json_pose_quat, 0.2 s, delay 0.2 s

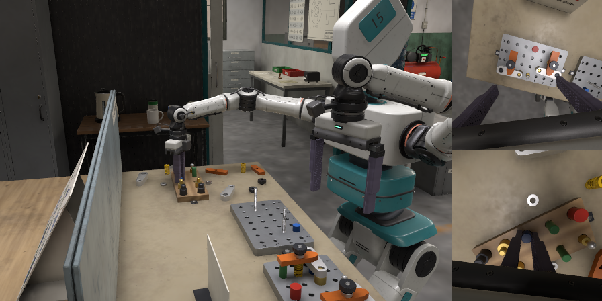R 568 -454 890, 0 0 -100, -75 -66 0, 21. L 499 360 1127, 0 0 -100, 17 -99 0, 128. Base. Camera 1066 963 1476, -42 -86 -30, -90 44 0
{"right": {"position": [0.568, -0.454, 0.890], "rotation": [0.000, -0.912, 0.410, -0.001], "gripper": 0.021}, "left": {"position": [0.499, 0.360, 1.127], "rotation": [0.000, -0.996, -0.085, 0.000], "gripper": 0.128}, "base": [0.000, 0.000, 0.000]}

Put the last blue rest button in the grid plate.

{"right": {"position": [0.564, -0.444, 0.928], "rotation": [0.001, -0.912, 0.410, -0.001], "gripper": 0.000}}
